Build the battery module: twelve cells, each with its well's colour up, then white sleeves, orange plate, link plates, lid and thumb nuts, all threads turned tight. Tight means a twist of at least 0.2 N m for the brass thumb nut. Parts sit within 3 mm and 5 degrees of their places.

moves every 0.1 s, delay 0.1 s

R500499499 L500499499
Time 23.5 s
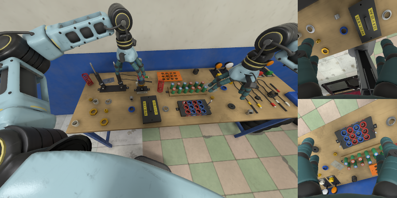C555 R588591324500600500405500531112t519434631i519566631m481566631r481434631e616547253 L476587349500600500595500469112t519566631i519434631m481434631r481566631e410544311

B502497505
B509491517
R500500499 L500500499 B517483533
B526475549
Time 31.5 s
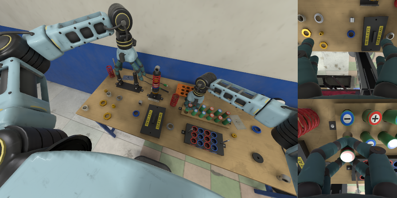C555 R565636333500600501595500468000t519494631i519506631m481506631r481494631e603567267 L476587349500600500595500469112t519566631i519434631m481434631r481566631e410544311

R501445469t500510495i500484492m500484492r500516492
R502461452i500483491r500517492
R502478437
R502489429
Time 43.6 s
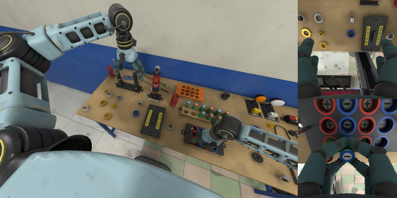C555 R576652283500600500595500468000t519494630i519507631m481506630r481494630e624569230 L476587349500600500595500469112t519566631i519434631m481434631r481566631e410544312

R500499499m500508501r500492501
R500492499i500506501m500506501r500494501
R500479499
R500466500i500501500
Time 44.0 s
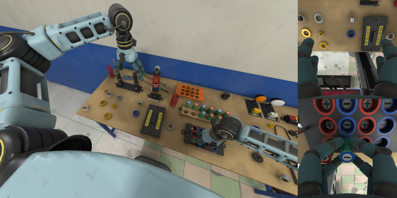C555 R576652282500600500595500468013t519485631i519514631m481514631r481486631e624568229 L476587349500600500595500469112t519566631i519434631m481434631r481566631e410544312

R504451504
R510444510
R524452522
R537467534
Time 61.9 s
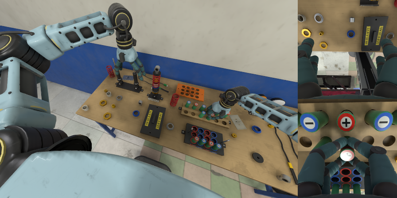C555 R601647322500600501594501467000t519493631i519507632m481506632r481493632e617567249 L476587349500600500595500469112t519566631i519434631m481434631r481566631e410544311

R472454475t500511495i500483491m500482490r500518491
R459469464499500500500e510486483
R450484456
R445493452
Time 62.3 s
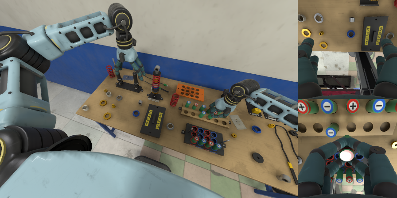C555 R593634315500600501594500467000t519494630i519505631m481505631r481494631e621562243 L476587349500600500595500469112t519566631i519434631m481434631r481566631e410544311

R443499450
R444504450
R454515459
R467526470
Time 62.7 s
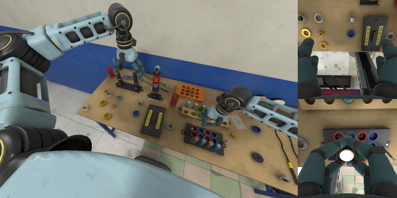C555 R576634300501600501594500467000t519494630i519505631m481505631r481494631e622563240 L476587349500600500595500469112t519566631i519434631m481434631r481566631e410544312

R481531482
R490528490
R496519495
hold
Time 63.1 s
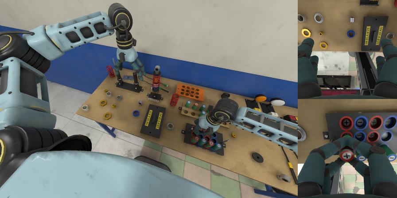C555 R570642295500600500594500467000t519494630i519505631m481505631r481494631e621567241 L476587349500600500595500469112t519566631i519434631m481434631r481566631e410544311

hold
hold
hold
hold
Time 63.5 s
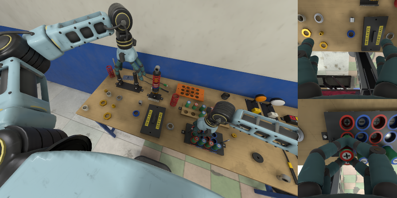C555 R570644294500600500594500467000t519494630i519505631m481505631r481494631e621568241 L476587349500600500595500469112t519566631i519434631m481434631r481566631e410544311

R499500499
R499501498
R499503498
R500505498
R500506499
R500507499
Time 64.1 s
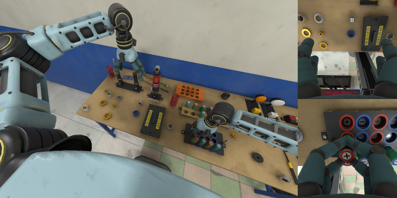C555 R570646294500600500594500467000t519494630i519505631m481505631r481494631e621568241 L476587349500600500595500469112t519566631i519434631m481434631r481566631e410544312

R499507499
R499507499
R500507499
R500507499
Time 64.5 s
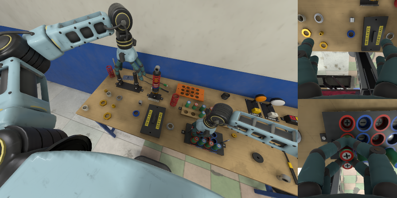C555 R570648294500600500594500467000t519494630i519505631m481505631r481494631e620569242 L476587349500600500595500469112t519566631i519434631m481434631r481566631e410544311

R500507499
R500506499
R500506499
R500506499
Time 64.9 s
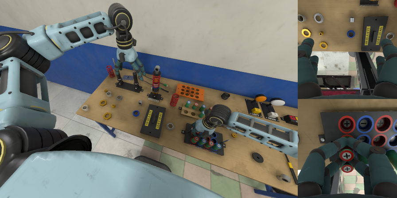C555 R570650294500600500594500467000t519494630i519505631m481505631r481494631e620570242 L476587349500600500595500469112t519566631i519434631m481434631r481566631e410544311

R499505499
hold
hold
hold
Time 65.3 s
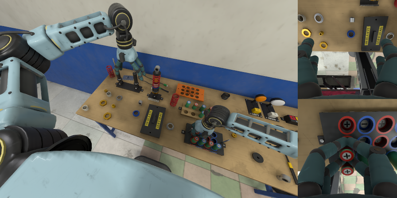C555 R570651294500600500594500467000t519494630i519505631m481505631r481494631e620570242 L476587349500600500595500469112t519566631i519434631m481434631r481566631e410544312

R500501499
R500502499t499507497i500488494m500487493r500514493
R500503499t499500499i500498498m500497497r500503497
Rt500493500i500507500m500508499r500494499
R500499499t500491501i500509500m500510500r500491500
R500492499i500509501e501494501
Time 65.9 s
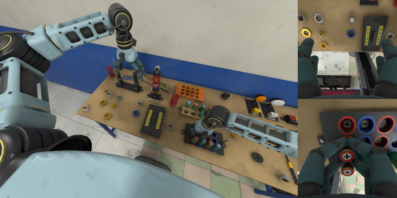C555 R570652294500600500594500467001t519491630i519508630m481508630r481492630e620571242 L476587349500600500595500469112t519566631i519434631m481434631r481566631e410544312

R500479499
R500465499i500502500r500498500
R502450503
R505443509
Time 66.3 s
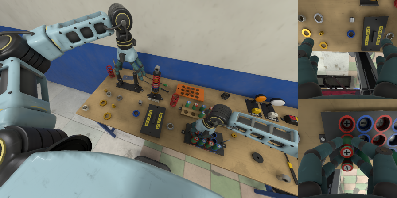C555 R570646294500600500594500467014t519485631i519515631m481515631r481485631e621567241 L476587349500600500595500469112t519566631i519434631m481434631r481566631e410544312

R514452526
R523468543
R531484557
R535493564
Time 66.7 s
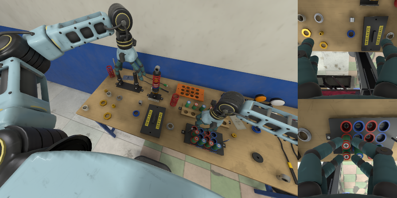C555 R573633301500600500594500467013t519485631i519515631m481515631r481485631e621563243 L476587349500600500595500469112t519566631i519434631m481434631r481566631e410544312

R537497566e482498535
R537499566
R537502565
R535507562
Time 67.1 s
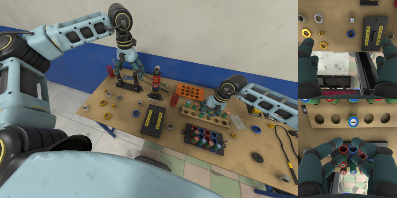C555 R585631323499600499594500467014t519485631i519515631m481515631r481485631e614563255 L476587349500600500595500469112t519566631i519434631m481434631r481566631e410544311

R527521547
R517535529
R508538514
R504533504
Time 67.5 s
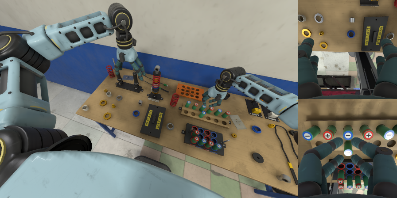C555 R593638337499600499594501467014t519485631i519515631m481515631r481485631e606567264 L476587349500600500595500469112t519566631i519434631m481434631r481566631e410544311

R502522500
hold
R500505499
hold
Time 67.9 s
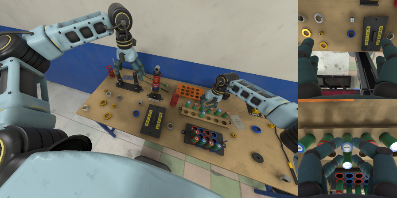C555 R593645338500600500594500467014t519485631i519515631m481515631r481485631e605569265 L476587349500600500595500469112t519566631i519434631m481434631r481566631e410544311

hold
hold
R499509499t500506500i500495500m500495500r500505500
R499517499500499500500
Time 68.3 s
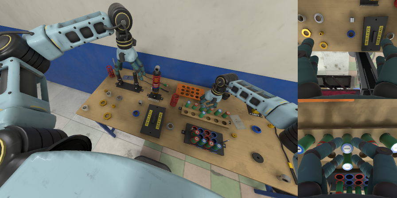C555 R593645338500600500594500467012t519486631i519514631m481515631r481486631e605569265 L476587349500600500595500469112t519566631i519434631m481434631r481566631e410544311

R499522498t500506500m500495500r500505500
R500519499t500506500i500495500m500495500r500505500
R500512498t500505500i500495500m500495500r500505500
R500502499m500495500r500505500
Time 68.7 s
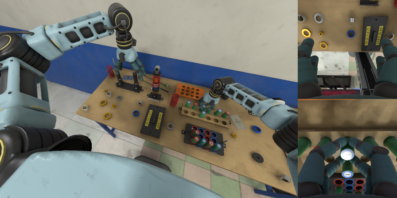C555 R593651338500600500595500468000t519493632i519509631m481509631r481491631e603572265 L476587349500600500595500469112t519566631i519434631m481434631r481566631e410544311

R500487499t500503499i500497499m500497499r500503499
R500472498t500508497i500490496m500490496r500509496
R499454497t500512494i500484492m500484492r500515492
R498441493i500483491m500483491r500517491
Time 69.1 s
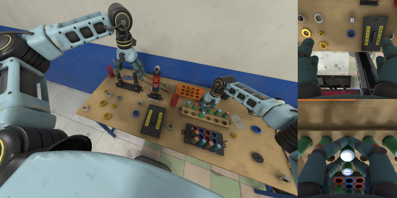C555 R593647338500600500595500468000t519495631i519507631m481506631r481494631e604571265 L476587349500600500595500469112t519566631i519434631m481434631r481566631e410544311

R494439482t500511494r500516492
R490444468
R485460452
R482475441
